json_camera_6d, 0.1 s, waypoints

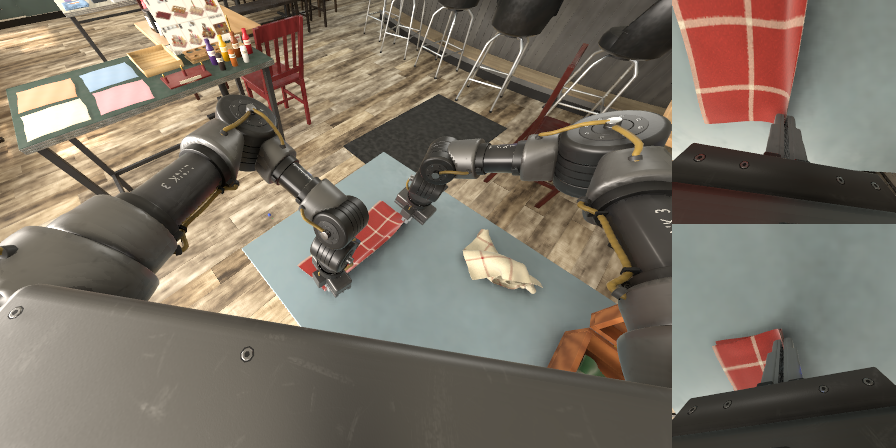R 238 -18 755, 3 39 92, 68 67 -31, 3. L -18 173 632, -6 58 81, 56 69 -46, 3. Base. Head 9 57. Camera 657, 0 -54 -84
{"right": {"position": [0.238, -0.018, 0.755], "rotation": [0.734, -0.633, 0.246, 0.678, 0.667, -0.309], "gripper": 0.003}, "left": {"position": [-0.018, 0.173, 0.632], "rotation": [0.828, -0.425, 0.366, 0.558, 0.692, -0.459], "gripper": 0.003}, "base": [0.000, 0.000, 0.000], "head": [0.150, 1.001]}

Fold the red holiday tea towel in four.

{"right": {"position": [0.240, -0.011, 0.760], "rotation": [0.736, -0.631, 0.244, 0.676, 0.665, -0.318], "gripper": 0.004}, "left": {"position": [-0.015, 0.181, 0.637], "rotation": [0.829, -0.425, 0.365, 0.557, 0.692, -0.460], "gripper": 0.005}, "base": [0.000, 0.000, 0.001], "head": [0.148, 1.001]}
